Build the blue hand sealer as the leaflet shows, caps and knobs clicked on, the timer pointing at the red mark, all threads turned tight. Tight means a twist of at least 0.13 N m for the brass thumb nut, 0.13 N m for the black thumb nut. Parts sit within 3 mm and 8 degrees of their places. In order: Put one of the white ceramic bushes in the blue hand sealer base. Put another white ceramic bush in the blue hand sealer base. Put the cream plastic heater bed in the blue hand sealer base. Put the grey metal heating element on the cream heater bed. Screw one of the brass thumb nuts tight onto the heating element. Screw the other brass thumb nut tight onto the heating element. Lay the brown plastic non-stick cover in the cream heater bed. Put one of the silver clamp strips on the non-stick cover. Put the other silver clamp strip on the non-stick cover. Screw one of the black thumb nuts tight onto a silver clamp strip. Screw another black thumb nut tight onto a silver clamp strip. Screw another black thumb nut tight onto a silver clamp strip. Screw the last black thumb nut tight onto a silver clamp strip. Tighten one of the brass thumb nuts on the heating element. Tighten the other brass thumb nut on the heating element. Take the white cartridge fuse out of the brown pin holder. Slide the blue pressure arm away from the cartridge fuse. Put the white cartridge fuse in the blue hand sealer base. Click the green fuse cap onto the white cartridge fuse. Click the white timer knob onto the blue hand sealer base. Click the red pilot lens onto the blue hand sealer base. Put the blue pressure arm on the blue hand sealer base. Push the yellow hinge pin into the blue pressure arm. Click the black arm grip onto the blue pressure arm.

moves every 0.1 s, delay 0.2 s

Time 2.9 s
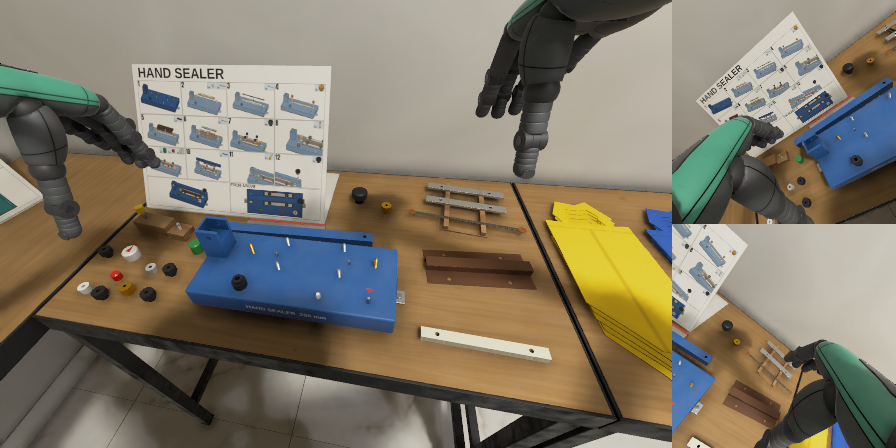C543 R541534317499600500514500599096t515488623i521606624m504606625r487607622l472604602e611514258 L440544313499600501487501401096t515512623i521394624m504394625r488393622l472396602e378547255 E508528

hold
R500496499 L500496499
R500487498501500500500e498498502 L500488498501500500500e498484493
R500477498e496492502 L500478498e496471488
R499471497e495484500 L500471498e497464488
R499472497e495482499 L500471498e500468494
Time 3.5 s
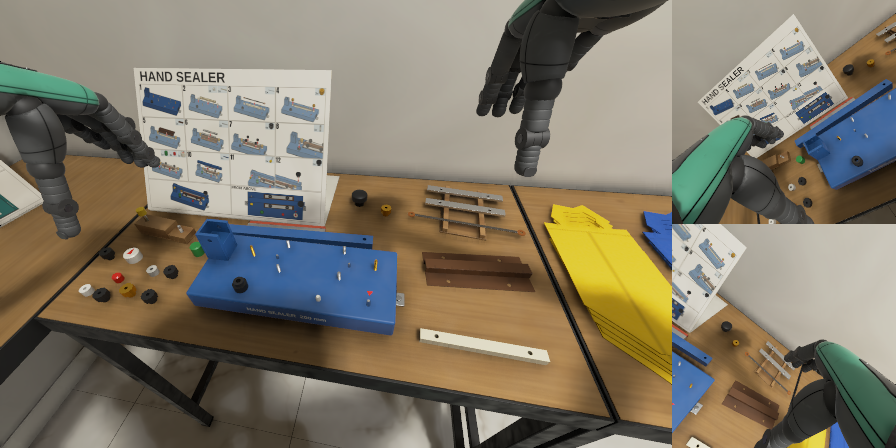C542 R541534319499600501514499599096t515488623i521606624m504606625r487607622l472604602e610517260 L440544315499600502487502401096t515512623i521394624m504394625r488393622l472396602e378546254 E508528

R500474500e495481498 L500473500e501472497
R501478503e496482497 L501478502e502477498
R500483503e497483497 L501483502e501479496
R500488502e498486496 L500487502e500481494
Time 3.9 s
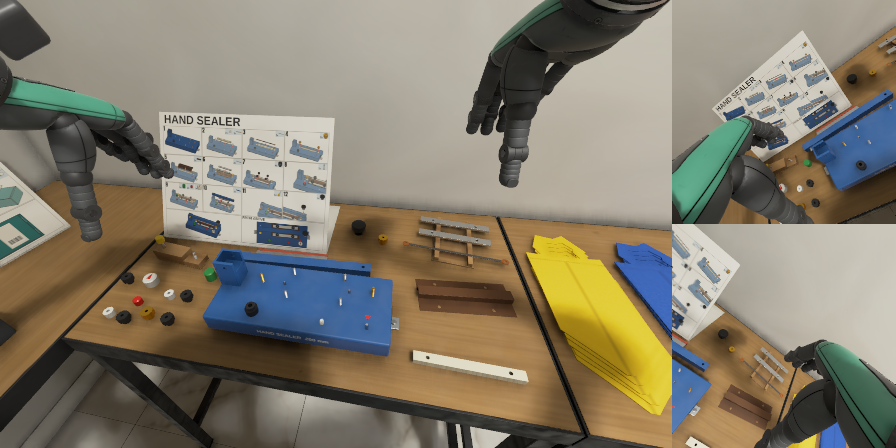C538 R542536326499600501514499599096t515488623i521606624m504606625r487607622l472604602e609524266 L442546322499600502487501401096t515512623i521394624m504394625r488393622l472396602e379548260 E508528

R500496501499500500500e499495498 L500495501499500500500e500489496
Re500501500
R500502501
L500500501
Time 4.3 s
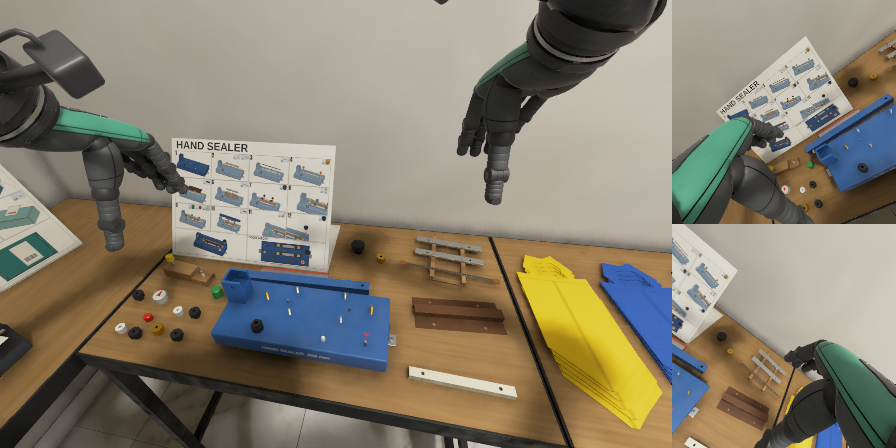C537 R542541329499600500514500599096t515488623i521606624m504606625r487607622l472604602e609526268 L442550325499600500487500401096t515512623i521394624m504394625r488393622l472396602e380549262 E508528

hold
B500501500
B502509498
B505524494
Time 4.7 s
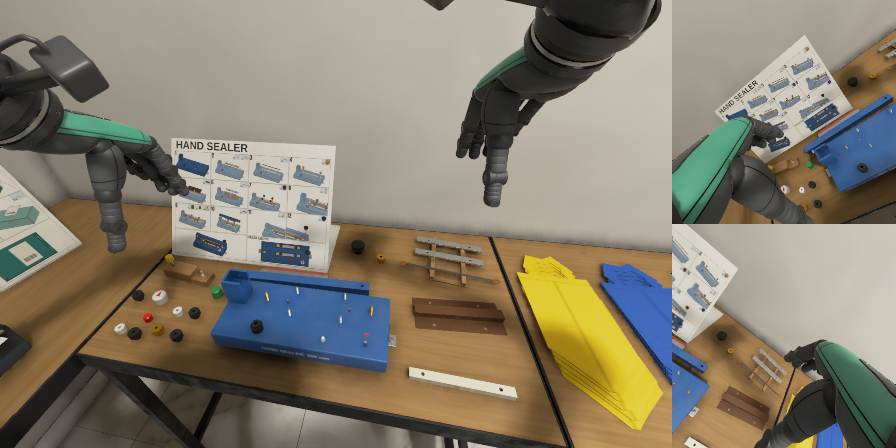C537 R542540329499600500514500599096t515488623i521606624m504606625r487607622l472604602e609526268 L442550325499600501487501401096t515512623i521394624m504394625r488393622l472396602e379549262 E508528

B509539490
B511548488
L493502502 B511549489
B509542490
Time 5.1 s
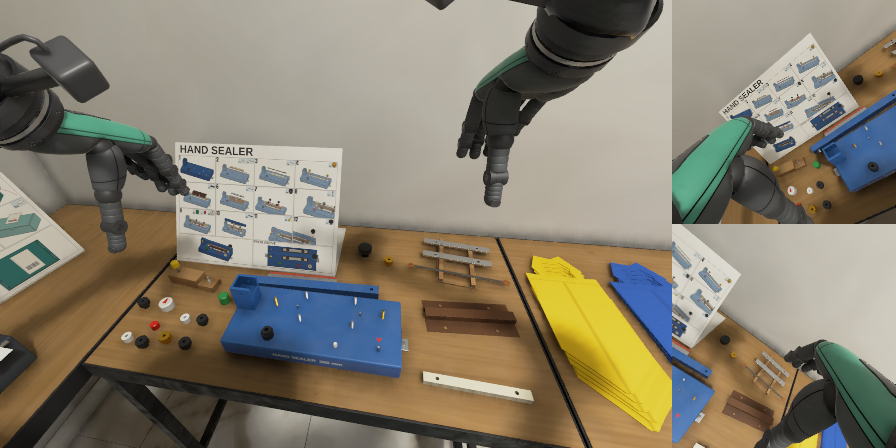C537 R542540329499600500514500599096t515488623i521606624m504606625r487607622l472604602e608526268 L442550325499600501487501401096t515512623i521394624m504394625r488393622l472396602e379549262 E508528

B505528493
R507499497
hold
hold
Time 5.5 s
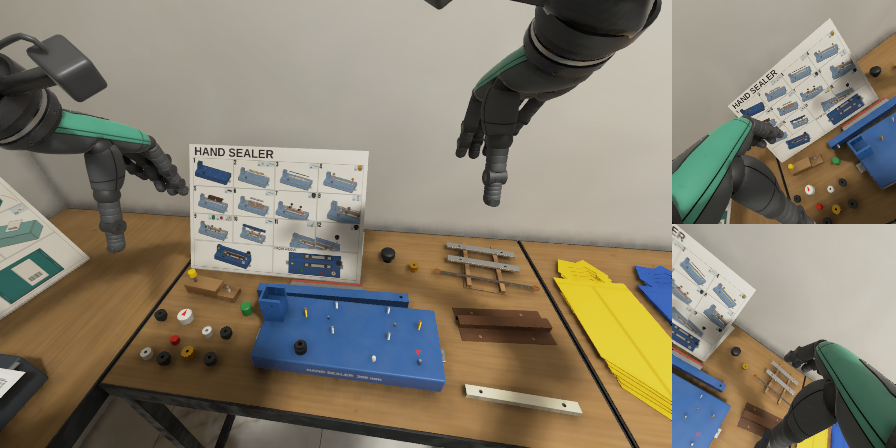C537 R543540329500600500514500599096t515488623i521606624m504606625r487607622l472604602e610526267 L442550325500600500487500401096t515512623i521394624m504394625r488393622l472396602e381548261 E508528

hold
hold
hold
hold
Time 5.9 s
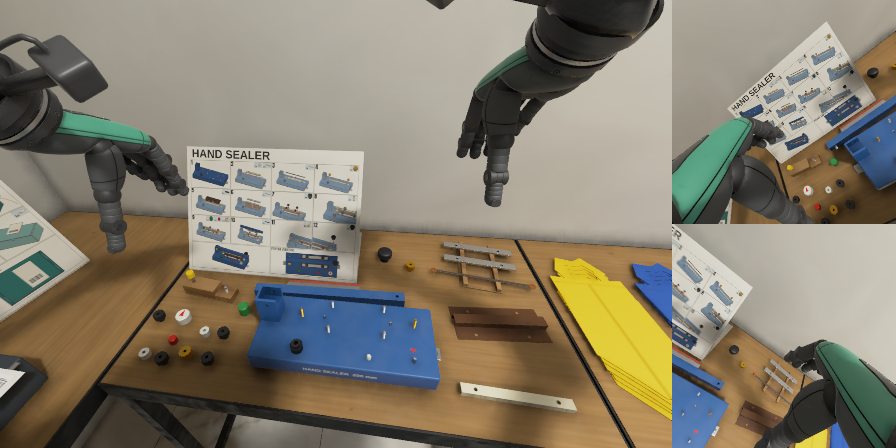C537 R542540329499600500514500599096t515488623i521606624m504606625r487607622l472604602e608526268 L442550325499600501487501401096t515512623i521394624m504394625r488393622l472396602e379549261 E508528

hold
hold
hold
hold
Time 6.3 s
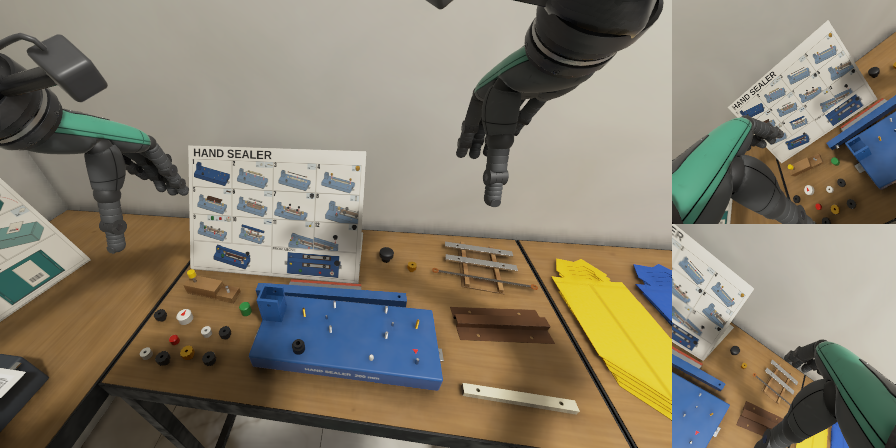C537 R542540329499600500514500599096t515488623i521606624m504606625r487607622l472604602e608526268 L442550325499600501487501401096t515512623i521394624m504394625r488393622l472396602e379549262 E508528

E497511
E492533
E487555
E485560
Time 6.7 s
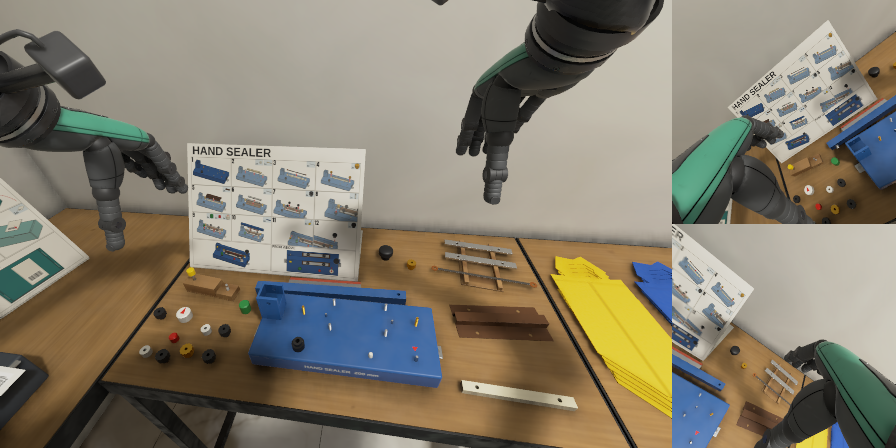C539 R541539330499600500513500599096t515488623i521606624m504606625r487607622l472604602e608526269 L441549325499600501488501401096t515512623i521394624m504394625r488393622l472396602e379548260 E507530

E489545
hold
hold
hold
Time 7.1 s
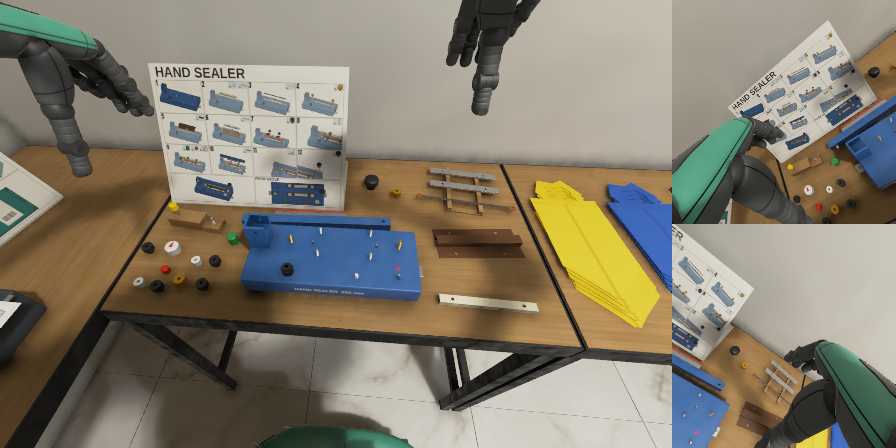C551 R536536333499600500508500600096t515488623i521606624m504606625r487607622l472604602e606522277 L436545324499600501493501400096t515512623i521394624m504394625r488393622l472396602e378544256 E505542

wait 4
Lr500502500
Li501500500m501500500r500520501l501508504
Li502500500r501552487l503537506
Li502500500m502500500r502562457l507561486
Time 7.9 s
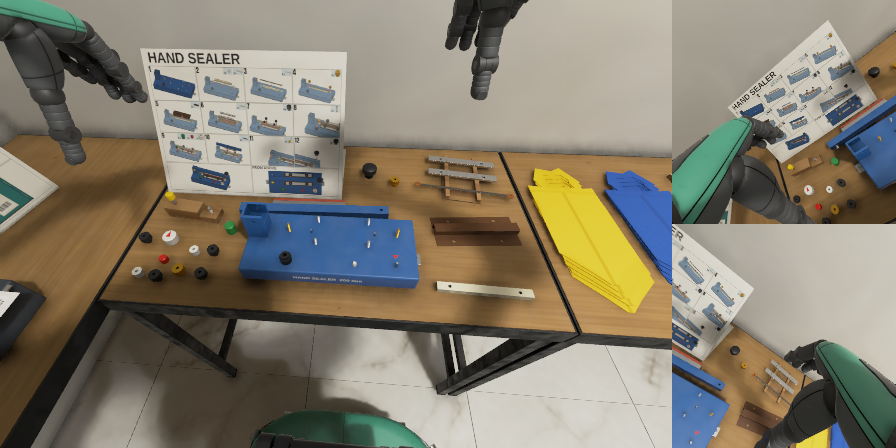C552 R536535334499600500508500600096t515488623i521606624m504606625r487607622l472604602e606522277 L436545324499600501493501400096t515512623i521394624m504394625r488400622l472398603e378544256 E504543

Lr502540448l506552460
Lr502513462l504525456
Lr501501488l500503475
Lr500500498l500500492
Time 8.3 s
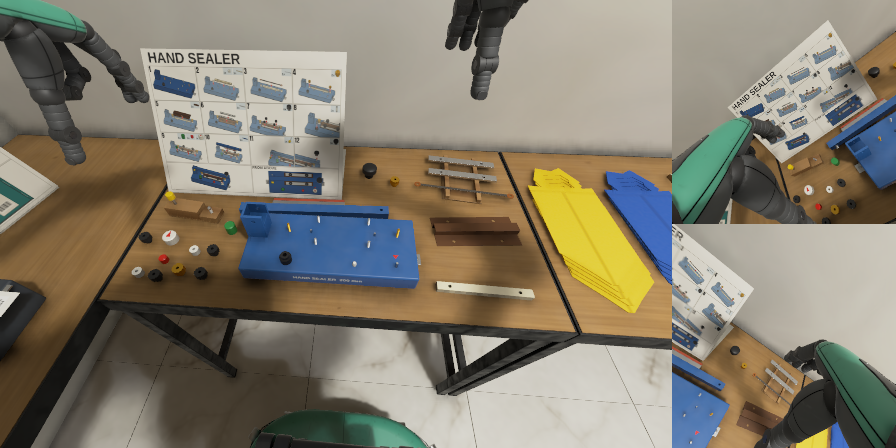C552 R536535334499600500508500600096t515488623i521606624m504606625r487607622l472604602e606522277 L436545324499600501493501400096t515512623i523394624m506394625r490460571l479462571e378544256 E504543

Lr500499497l501500495
Rr500499500
Ri501500500m501500500r500480501l501492504 Lr500500498l500499497
Ri502500500m502500500r501448487l503463506 Lr500500499
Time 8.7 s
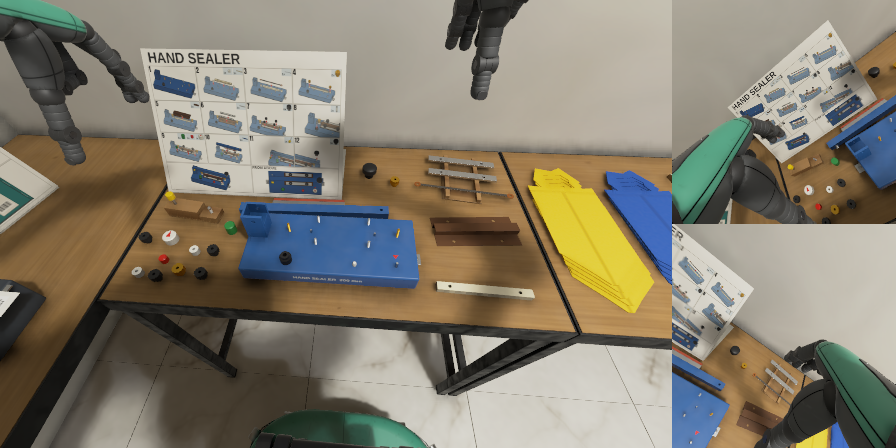C552 R536535334499600500508500600096t515488623i521606624m504606625r487606622l472604602e606522277 L436545324499600501493501400096t515512623i523394624m506394625r490460567l479461560e378544256 E504543

Ri502500500r502438457l507439486
Rr502460447l506448460
Rl504475456
Rr501499488
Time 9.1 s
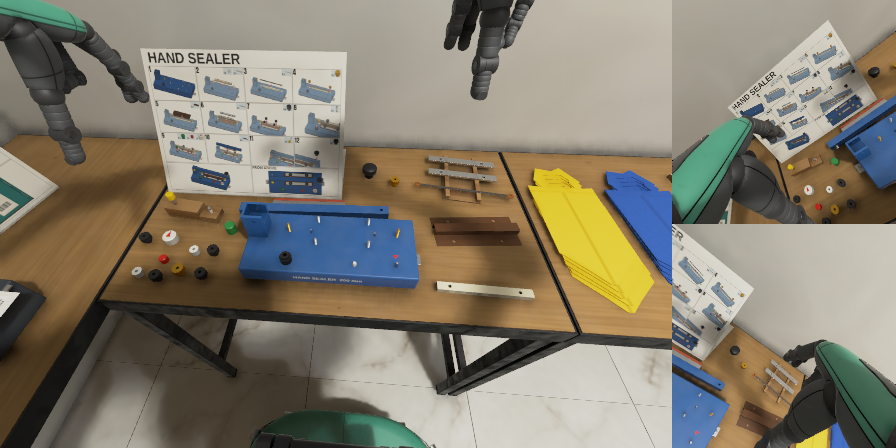C552 R536535334499600500508500600096t515488623i523605624m506606625r489540582l478542589e606522277 L436545324499600501493501400096t515512623i523394624m506394625r490460566l479461559e378544256 E504543

Rr500500498
Rr500500498
R498501499500500501500r500500498l501500498
R495502499499500504500r500500498
R489505497497500509500r500500498l500500498
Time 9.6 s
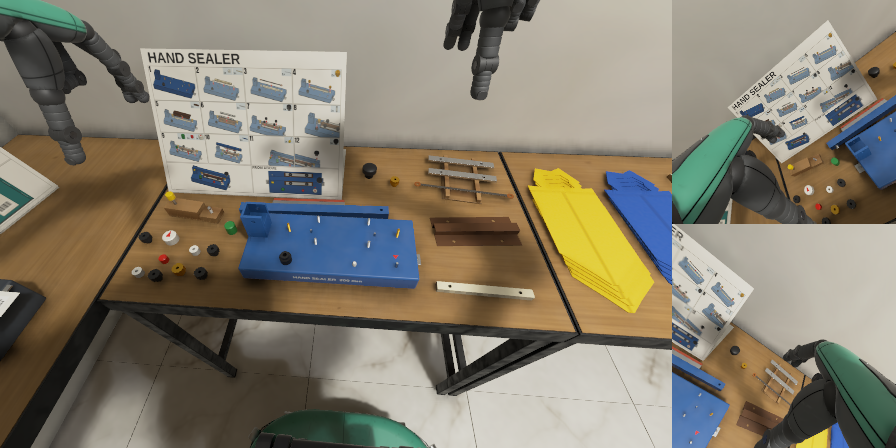C552 R536535334499600500508500600096t515488623i523606624m506606625r490540568l479538563e606522277 L436545324499600501493501400096t515512623i523394624m506394625r490460566l479461559e378544256 E504543

R483507495495500515500e503505498
R477508493493501520500l500500499e503507498
R472506491491502524500e505510497
R467504487488503529500e505513497
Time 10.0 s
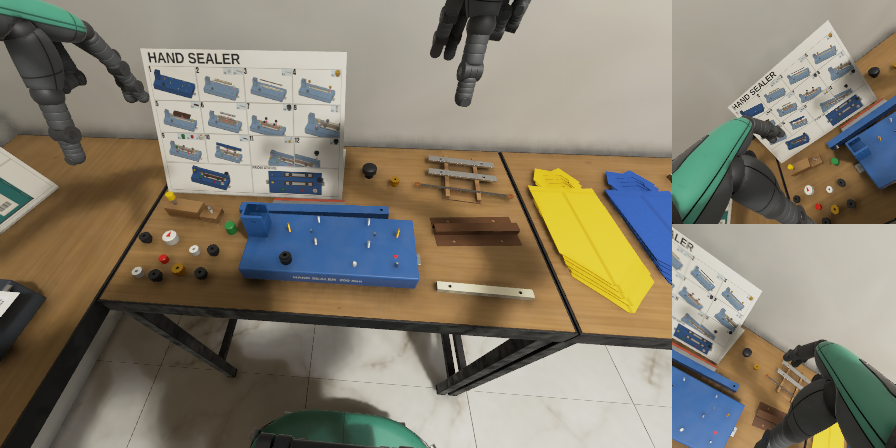C552 R530538332484599495507506600096t515488623i523606624m506606625r490540566l479539561e607524276 L436545324499600501493501400096t515512623i523394624m506394625r490460566l479461559e378544256 E504543

R464500484484504534500e507515495
R462494482479507539500e508518494
R463485482474509542500e508518493
R466477483469511545500e508520492
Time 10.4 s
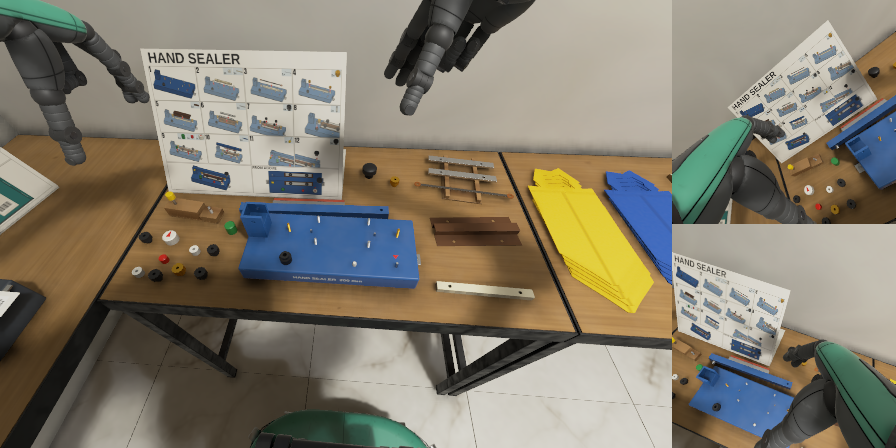C552 R515538326444580479505528596096t515488623i523606624m506606625r490540566l479539560e609530275 L436545324499600501493501400096t515512623i523394624m506394625r490460566l479461559e378544256 E504543

R473466487464513547500e509520490
R482458493458515549500e509521488
R493453503452516551500e510521486
R506452514447516552500e509521485
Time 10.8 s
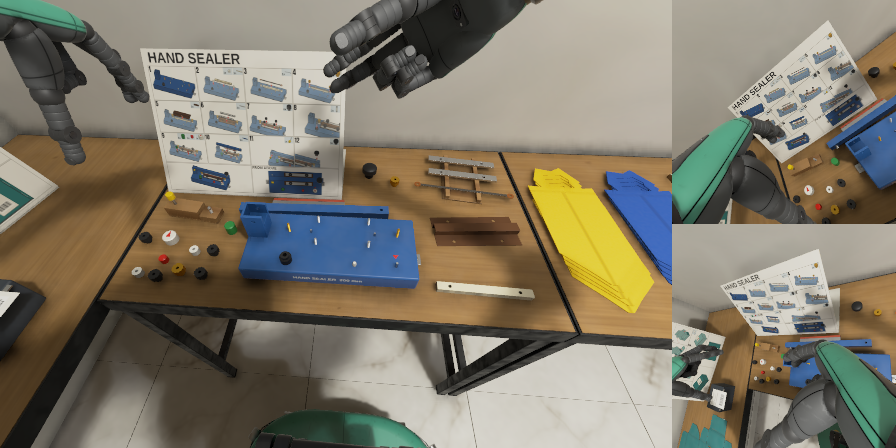C552 R500525319406517470488567573096t515488623i523606624m506606625r490540566l479539560e613538271 L436545324499600501493501400096t515512623i523394624m506394625r490460566l479461559e378544256 E504543

R521457526442516552500
R535464538439515552500
R547479547437515553500
R557496553436514554500
